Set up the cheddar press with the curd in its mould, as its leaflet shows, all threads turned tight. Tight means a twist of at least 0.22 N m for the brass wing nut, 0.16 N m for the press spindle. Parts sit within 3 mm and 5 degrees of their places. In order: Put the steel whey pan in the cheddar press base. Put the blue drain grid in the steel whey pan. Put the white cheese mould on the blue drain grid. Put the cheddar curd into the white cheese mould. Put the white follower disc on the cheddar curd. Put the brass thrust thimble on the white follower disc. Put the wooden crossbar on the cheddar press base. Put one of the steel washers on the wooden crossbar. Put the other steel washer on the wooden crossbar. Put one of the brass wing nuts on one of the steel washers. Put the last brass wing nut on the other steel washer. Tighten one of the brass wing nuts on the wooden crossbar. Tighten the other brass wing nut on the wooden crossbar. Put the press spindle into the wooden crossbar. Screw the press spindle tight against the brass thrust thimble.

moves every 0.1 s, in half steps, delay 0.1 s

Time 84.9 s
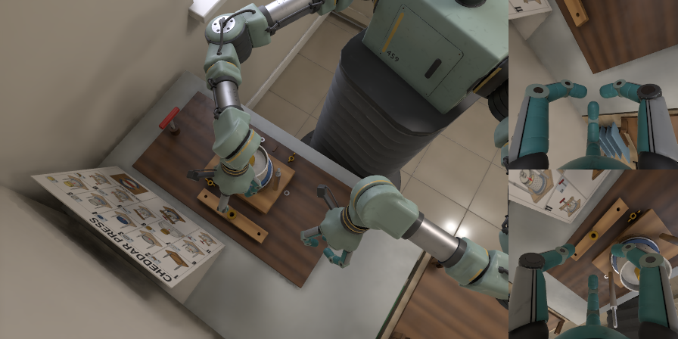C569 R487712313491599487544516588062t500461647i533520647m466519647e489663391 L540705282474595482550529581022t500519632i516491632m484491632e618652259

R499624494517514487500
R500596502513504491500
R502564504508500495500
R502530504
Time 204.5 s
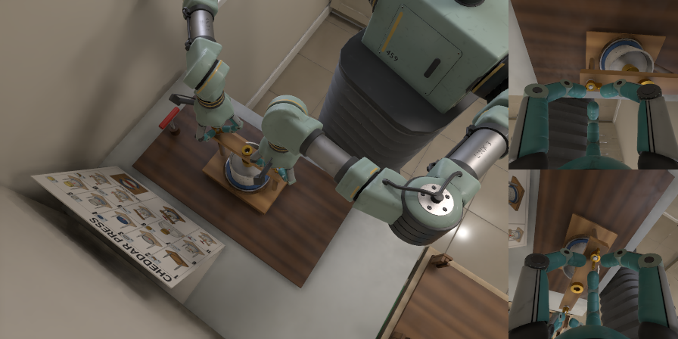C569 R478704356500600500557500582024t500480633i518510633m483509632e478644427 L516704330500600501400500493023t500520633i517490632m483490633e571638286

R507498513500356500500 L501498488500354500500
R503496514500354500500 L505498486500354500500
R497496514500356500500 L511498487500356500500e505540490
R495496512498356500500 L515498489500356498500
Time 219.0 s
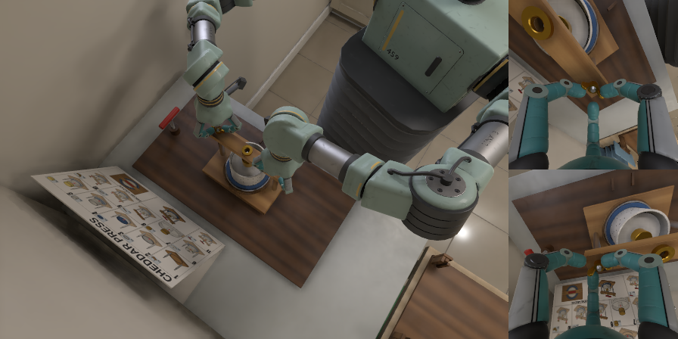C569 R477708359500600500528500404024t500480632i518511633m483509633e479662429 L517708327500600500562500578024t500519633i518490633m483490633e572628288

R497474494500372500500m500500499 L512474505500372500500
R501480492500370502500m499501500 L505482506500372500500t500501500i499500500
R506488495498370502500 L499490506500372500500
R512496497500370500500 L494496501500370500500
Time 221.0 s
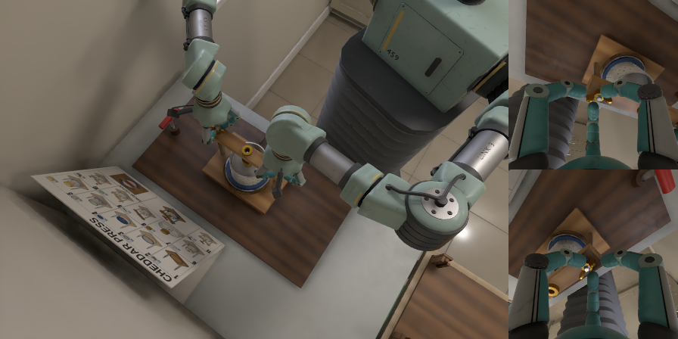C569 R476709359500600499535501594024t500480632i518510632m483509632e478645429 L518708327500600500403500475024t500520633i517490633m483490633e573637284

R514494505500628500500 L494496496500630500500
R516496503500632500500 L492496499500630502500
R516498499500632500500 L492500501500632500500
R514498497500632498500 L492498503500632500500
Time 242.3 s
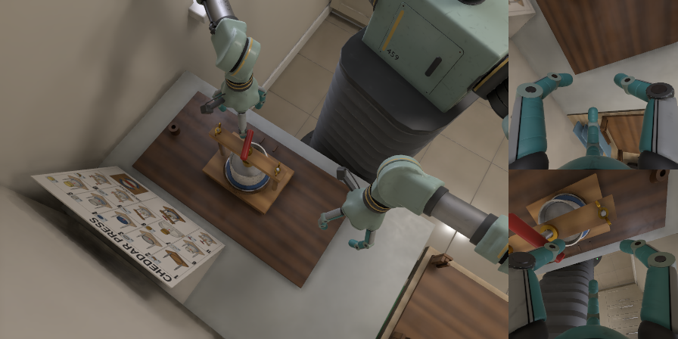C569 R495699363500600499491501600089t500447646i545526646m455526647e479638432 L553705293476596484545526585070t500543646i537479645m463478645e620625262

R546500434502488500500
R500500424500490498500t500500501
R467500435500490498500
R461498461t500497501
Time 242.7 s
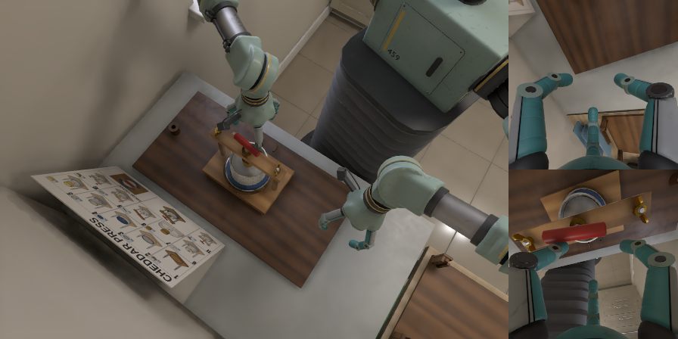C569 R501699353500600500484500599086t500451647i545526646m455526647e479637421 L554705292476596484545525585070t500543646i537479645m463478645e620625262

Rt500497500
hold
R500498504498500502500
hold
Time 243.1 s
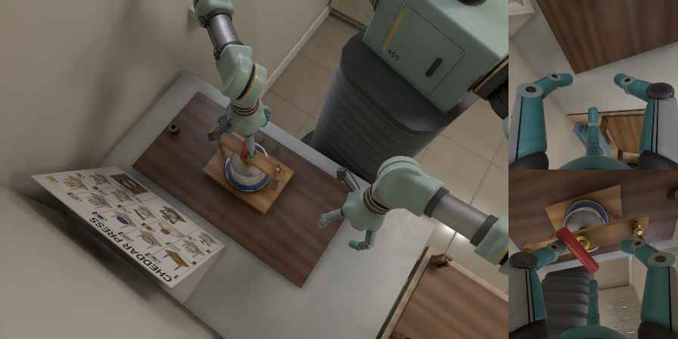C569 R497699349501600500481500598088t500448647i545526646m455526647e480637418 L553705292476596484545525585070t500543646i537479645m463478645e620625262

hold
R504498498t500503499i496498500m504498500
R506500497t500511496i489494495m510494495
R510500495t500512496m510494495
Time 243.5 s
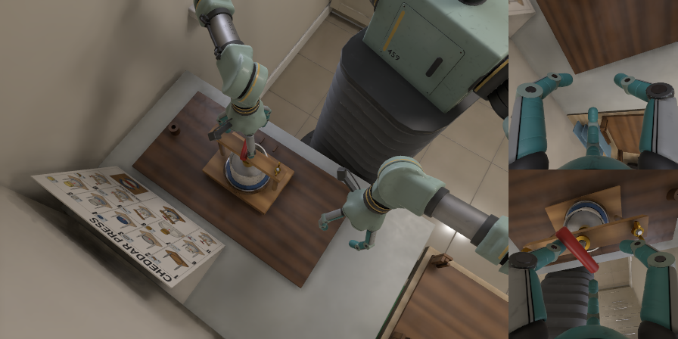C569 R497700349500600500481500598085t500449647i544525646m457525647e480637418 L554705292476596484545525585070t500543646i537479645m463478645e620625262

R510500497t500505499i497498500m503498500
R510500497t500507500i493496499m507496499
R510502497t500510498i489494497m511494496
R512502495t500513497i485491494m515491494
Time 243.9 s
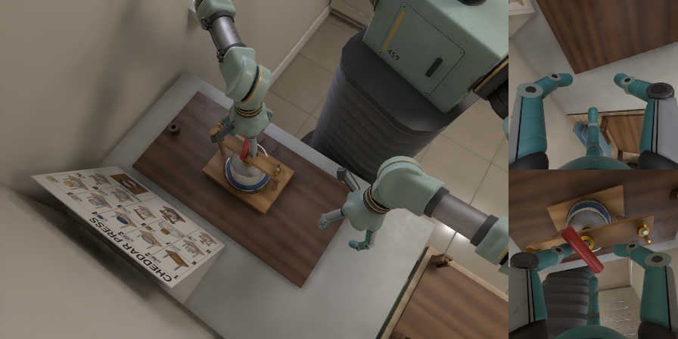C569 R499700348500600500482500598064t500459644i534520643m466520644e480637416 L554705292476596484545525585070t500543646i537479645m463478645e620625262

R512502495t500499497i502501498m498501498
R510500495t500497500i504502500m496502500
R508500495t500494499i509505501m491505501
R506500497i505503501m495503501
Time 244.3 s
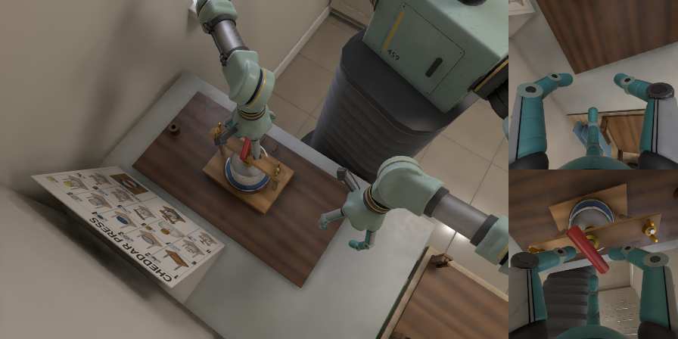C569 R500701347500600500482500598056t500463642i531518640m469518640e481638414 L554705292476596484545525585070t500543646i537479645m463478645e620625262

hold
Rt500499500
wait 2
R506496497500544500500
R509496489500590500500e502528480
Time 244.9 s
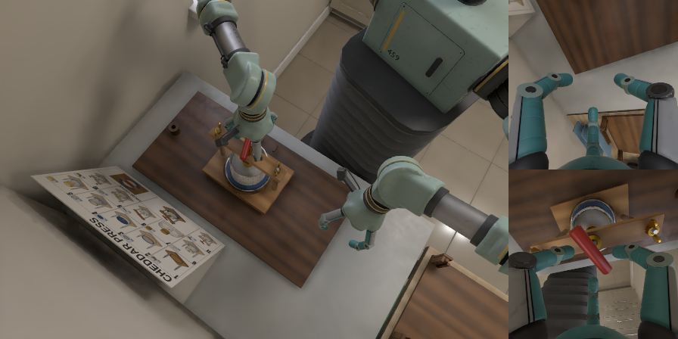C569 R501701346500600500482500598062t500461641i534519641m466519641e481638414 L554705292476596484545525585070t500543646i537479645m463478645e620625262

R510498483500624500500
R506500480500632500500
R502498480500634500500
R498498482500634500500
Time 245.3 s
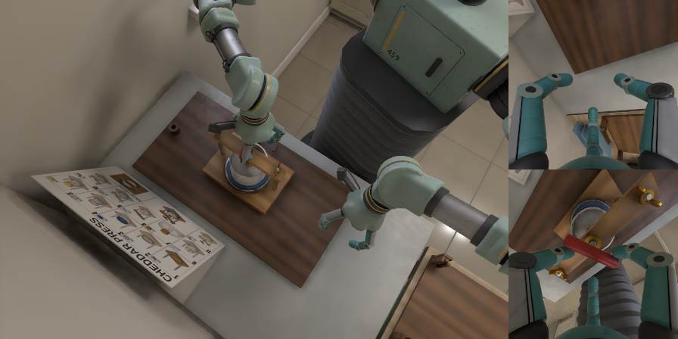C569 R502701343500600500542500591062t500461641i534520641m466519641e481643411 L554705292476596484545525585070t500543646i537479645m463478645e620625262

R493498483500634500500
R489498485500632500500
R487500489500626500500
R485498493500616500500
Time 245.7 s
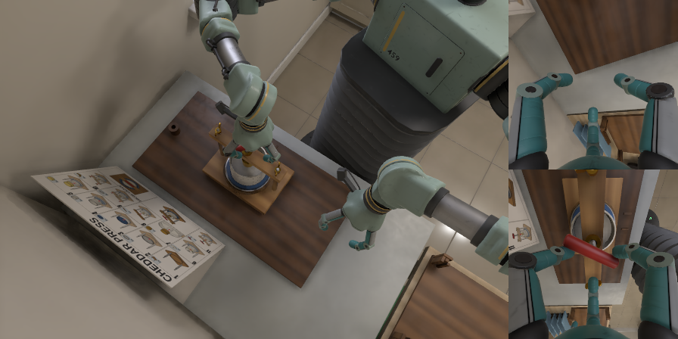C569 R501701340500600500595500531062t500461641i534520641m466519641e481648407 L554705292476596484545525586070t500543646i537479645m463478645e620625262

R486498497500602500500
R486498499500590500500
R490498501500576500500
R492498503500566500500
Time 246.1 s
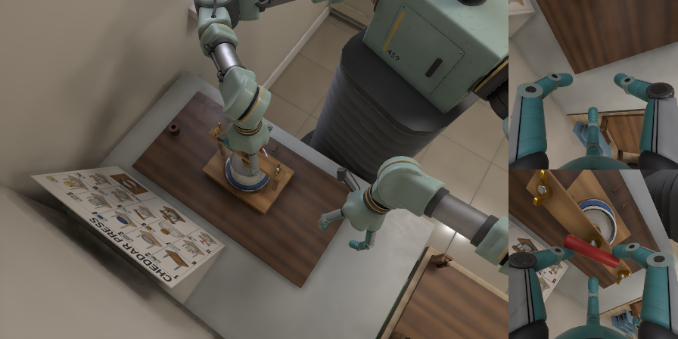C569 R498701338500600500594500467062t500462641i534520641m466519641e482652406 L554705292476596484545525586070t500543646i537479645m463478645e620625262

R494498505500554500500t500499500
R496498506500542500500i497500499e503516494
R497498506500526500500t500498500i496500499
Ri495500499
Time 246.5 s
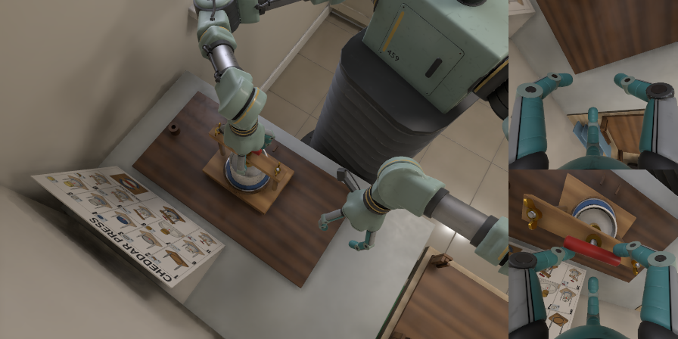C569 R496701338500600500577500436063t500462641i537519641m466519641e482654406 L553706292476596484545525586070t500543646i537479645m463478645e620625262

hold
Ri494501500
Rt500497501i493501499
hold
Ri492501499e500484498
Re498462502
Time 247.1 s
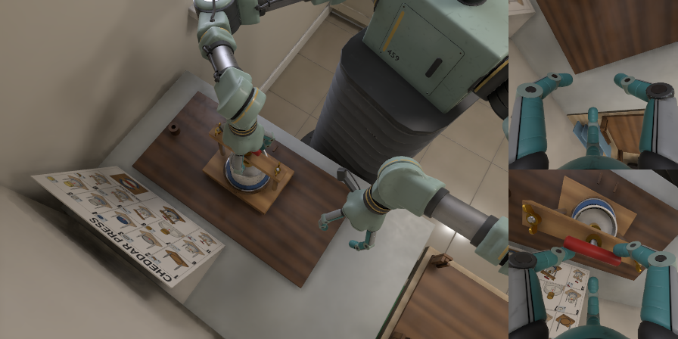C569 R496701338500600500574500432063t500462641i537519641m466519641e482655406 L554705292476596484545525586070t500543646i537479645m463478645e620625262

Rt500497501i491501499e498442504 Le498500500
Rt500497501e500434502
Rt500496501e502434504
Ri490501498e506430499
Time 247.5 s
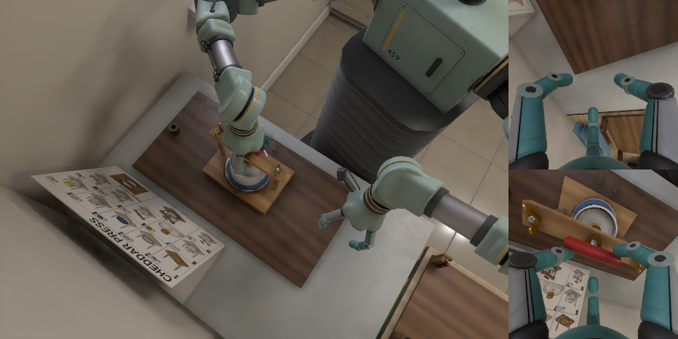C569 R496701338500600500574500433063t500462641i536519641m466519641e482644407 L554706292476596484545525585070t500543646i537479645m463478645e620625262

Re508432499
Re513430493
Ri489501498e515432491
Re515444491
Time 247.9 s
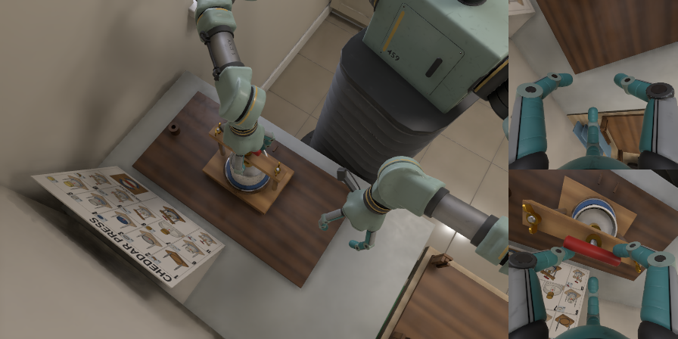C569 R496701338500600500574500433063t500462641i536519641m466519641e483634407 L554705292476596484545525585070t500543646i537479645m463478645e620625262

hold
Ri488501498
hold
hold
R508496505500472500500t500488506i493505505m494503506
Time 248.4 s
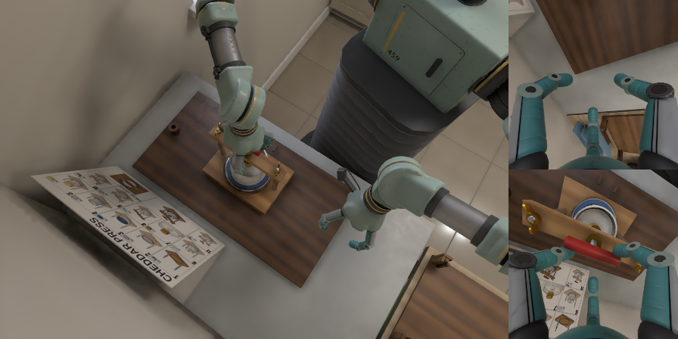C569 R496701338500600500574500433063t500462641i536519641m466519641e485627406 L554706292476596484545525585070t500543646i537479645m463478645e620625262

R512494503500448500500t500478506i500509507m488507506
R512482503496448504500t500477505i504510506
R506466503492472505500t500488501i510505502
R501434510485494511500t500502500i510500500
